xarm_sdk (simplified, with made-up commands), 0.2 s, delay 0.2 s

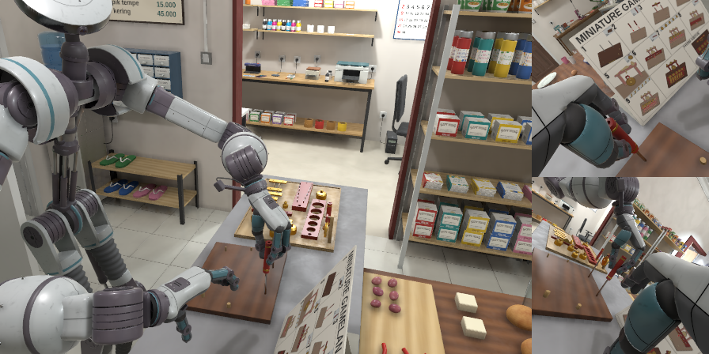R 620 -355 994, 22 43 -87, 37 79 49, 119, tips 21 -14 152, 30 130 154, 6 130 154. L 698 -135 1008, -1 -10 -99, -94 34 -3, 4, tips 22 -43 153, 34 -73 155, 9 -64 153. Base. Camera 909 -969 1620, -24 88 -41, 96 28 4
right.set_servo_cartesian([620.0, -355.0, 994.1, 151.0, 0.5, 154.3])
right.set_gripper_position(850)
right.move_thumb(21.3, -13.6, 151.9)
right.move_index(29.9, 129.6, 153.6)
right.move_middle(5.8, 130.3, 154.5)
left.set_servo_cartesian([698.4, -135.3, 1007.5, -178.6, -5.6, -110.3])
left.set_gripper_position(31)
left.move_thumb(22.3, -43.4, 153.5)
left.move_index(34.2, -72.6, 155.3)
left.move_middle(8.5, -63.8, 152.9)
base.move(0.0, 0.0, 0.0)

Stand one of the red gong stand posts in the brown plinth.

right.set_servo_cartesian([620.0, -354.9, 994.6, 151.0, 0.5, 154.4])
right.move_thumb(21.2, -13.5, 151.9)
right.move_index(30.0, 129.5, 153.6)
right.move_middle(5.7, 130.2, 154.5)
left.set_servo_cartesian([699.0, -135.0, 964.4, -178.4, -5.6, -110.3])
left.set_gripper_position(0)
left.move_thumb(26.2, -55.6, 149.4)
left.move_index(31.6, -59.1, 150.2)
left.move_middle(8.5, -60.8, 151.0)
base.move(-0.1, 0.2, 0.0)
